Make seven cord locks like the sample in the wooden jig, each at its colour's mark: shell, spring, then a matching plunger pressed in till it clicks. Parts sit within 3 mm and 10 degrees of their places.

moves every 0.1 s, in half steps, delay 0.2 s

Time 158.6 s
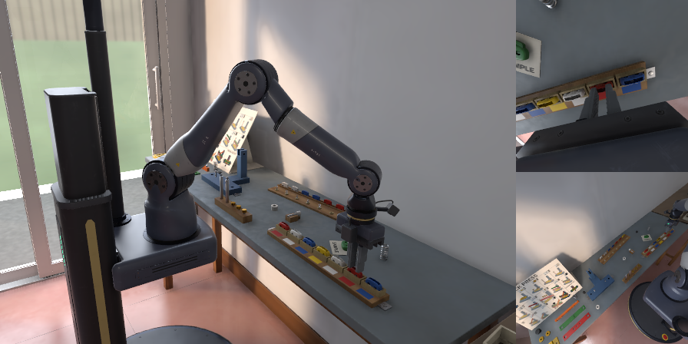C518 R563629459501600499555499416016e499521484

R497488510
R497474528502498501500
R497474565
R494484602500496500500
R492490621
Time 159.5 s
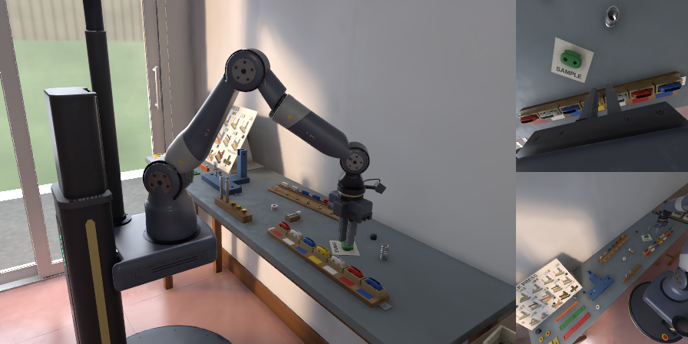C518 R562624486500600499557499418016e496515497

R492498621502496501500
R493500619
R493502619503496499500
R492502621
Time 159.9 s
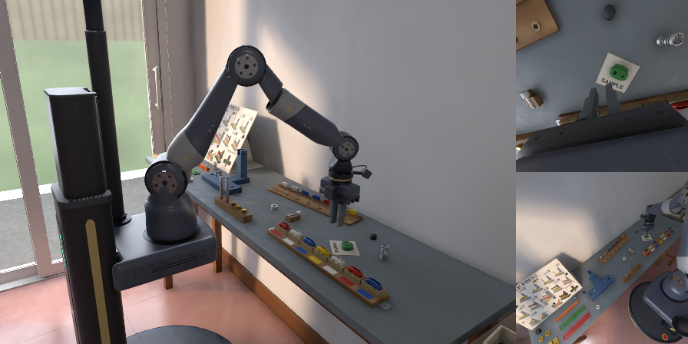C518 R561624513500600499559499420016e494514509

R492502621500496500500
R494504617
R494506617502496501500
R494510613
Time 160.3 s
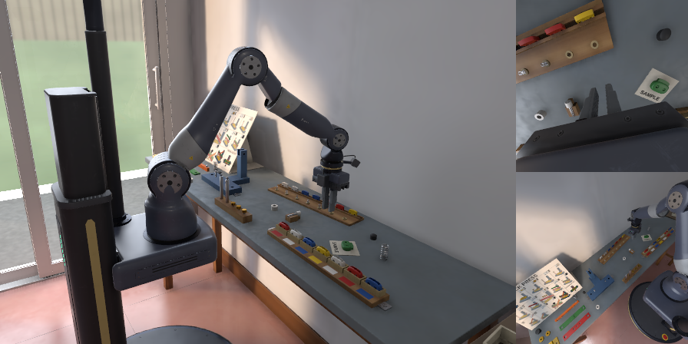C518 R559624539500600499561499421016e494515521

R494514598501496498500
R495520564
R497522530
R498514508502498501500
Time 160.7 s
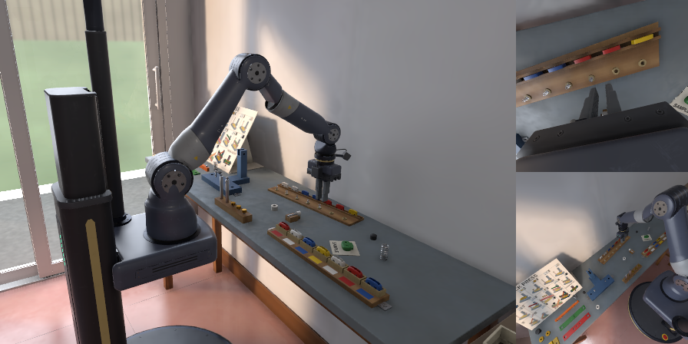C518 R558627563500600499564499423016e496520533

hold
hold
hold
hold
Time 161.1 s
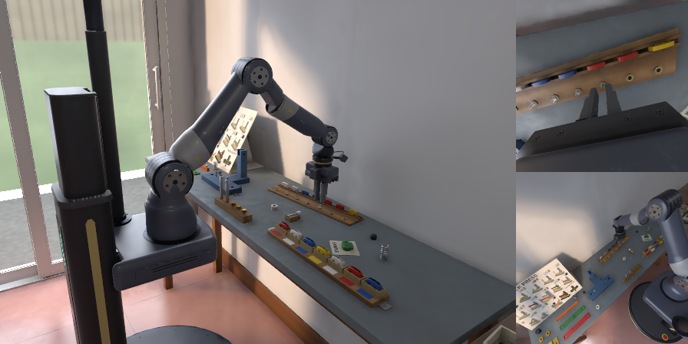C518 R558630568500600500564500424016e497522536

hold
R499498497
R500498496
hold
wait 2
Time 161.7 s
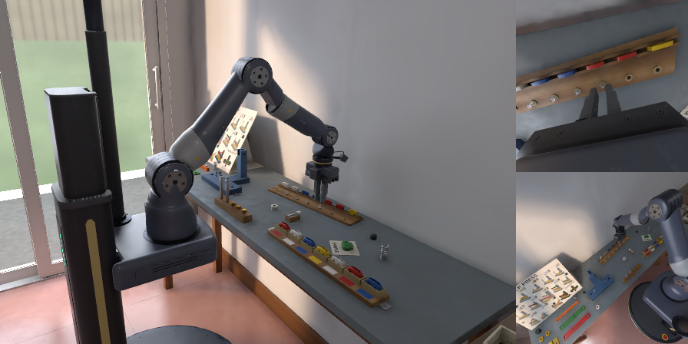C518 R558630567500600500565500424016e497522536

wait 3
R498504499
R498510499
R498514499
R499514497
R499510497
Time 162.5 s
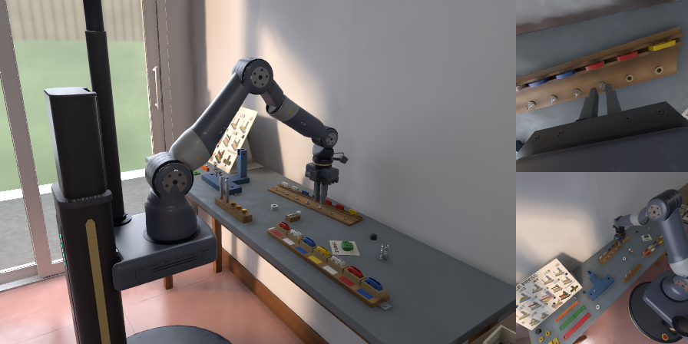C518 R558632567500600500564500424016e498523536

R498506499
R498504499
hold
hold
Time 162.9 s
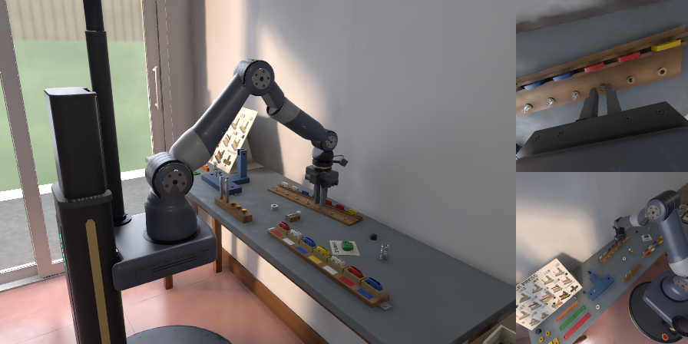C518 R558634567500600500564500424016e499524536

R500498500500502500491
hold
hold
hold
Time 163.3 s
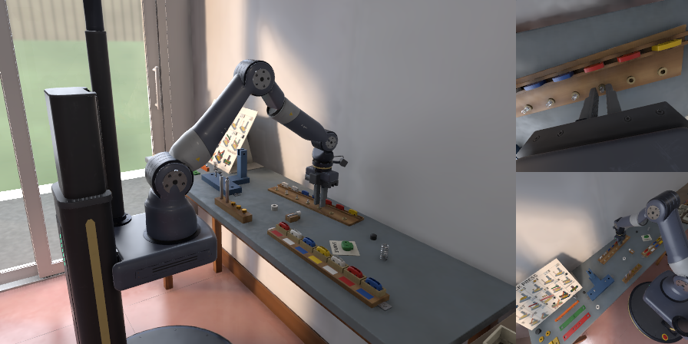C518 R558634567500600500564500423012e499524537

hold
hold
R498480495
R498462486
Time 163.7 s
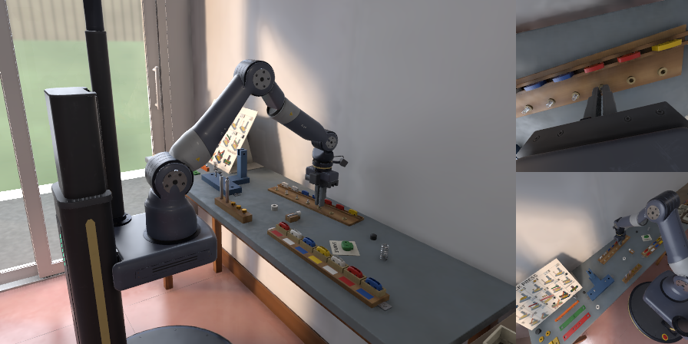C518 R558634567500600500564500423006e499524537

R497460443501502498500
R497470398501504498500
R497478374500506500500
R497484371
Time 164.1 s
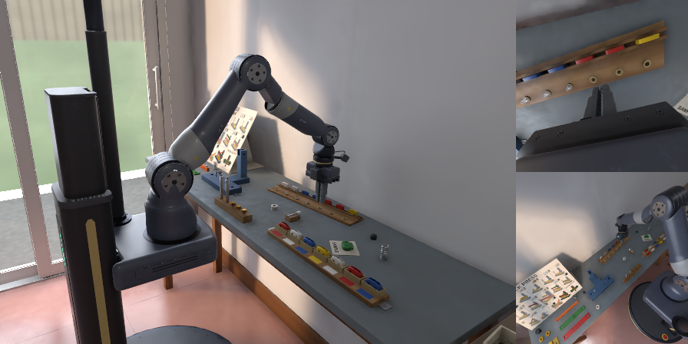C518 R558628559501600500563500422006e496520533

R496486373500504500500
R496488373500504500500
R496490373499504502500
R497490374497504501500
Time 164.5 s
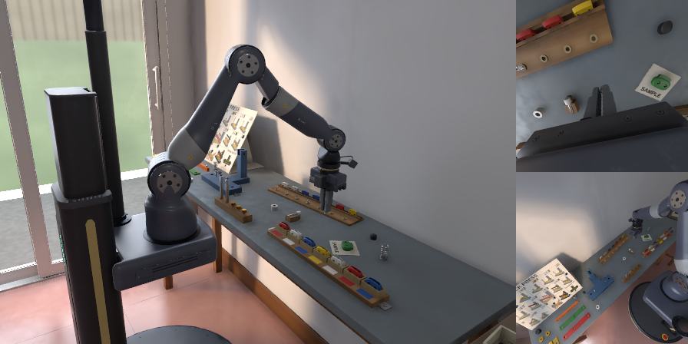C518 R557624531501600501560500420006e493514519

R497490374498504499500
R496490373
R496490373500504500500
R497492376
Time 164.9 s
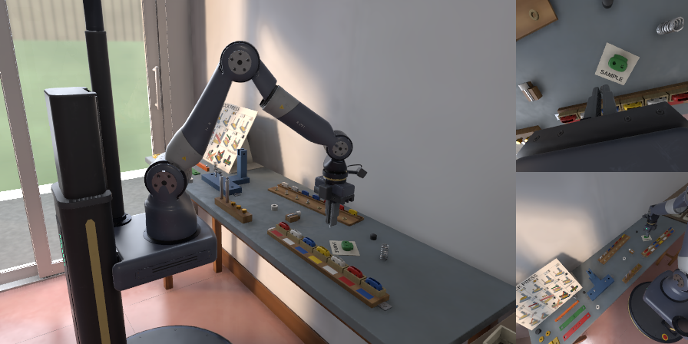C518 R556622503501600500558500419006e491511507

R498494383498504499500
R498496394497506501500
R497508434
R499518475
